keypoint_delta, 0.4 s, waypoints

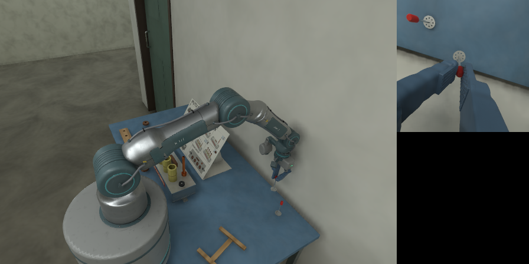R 385 879 826, 0 100 0, -51 0 86, 10. Base. Camera 1009, 1 60 80, 100 -1 0

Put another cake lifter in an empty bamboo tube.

R366424524496500508506500491
